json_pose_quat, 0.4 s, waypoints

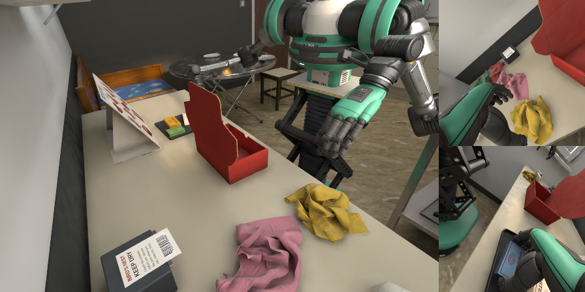R 366 -365 819, 0 -1 -100, 18 98 -1, 71, tips 16 6 124, 21 92 126, 4 92 125, -13 92 122, -27 90 109. L 392 319 993, 0 -1 -100, -100 5 0, 78, tips 15 0 124, 21 -93 125, 4 -93 125, -13 -94 121, -27 -95 107. Base. Camera 857 562 1298, -42 -73 -54, -84 54 -8
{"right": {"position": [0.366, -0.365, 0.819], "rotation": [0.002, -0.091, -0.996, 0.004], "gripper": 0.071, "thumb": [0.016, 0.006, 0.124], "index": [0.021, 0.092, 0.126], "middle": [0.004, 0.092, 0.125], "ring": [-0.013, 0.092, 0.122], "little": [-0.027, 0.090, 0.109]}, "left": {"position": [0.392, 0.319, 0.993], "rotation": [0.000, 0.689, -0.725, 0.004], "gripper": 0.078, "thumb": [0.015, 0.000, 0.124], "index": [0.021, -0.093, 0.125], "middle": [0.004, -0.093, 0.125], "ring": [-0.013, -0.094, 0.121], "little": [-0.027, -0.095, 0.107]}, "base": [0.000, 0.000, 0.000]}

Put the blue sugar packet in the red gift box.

{"right": {"position": [0.367, -0.366, 0.853], "gripper": 0.056, "thumb": [0.015, 0.017, 0.125], "index": [0.021, 0.086, 0.127], "middle": [0.004, 0.089, 0.125], "ring": [-0.012, 0.090, 0.122], "little": [-0.027, 0.089, 0.110]}, "left": {"thumb": [0.015, -0.001, 0.124], "index": [0.021, -0.094, 0.125], "middle": [0.004, -0.094, 0.125], "ring": [-0.012, -0.094, 0.121]}}
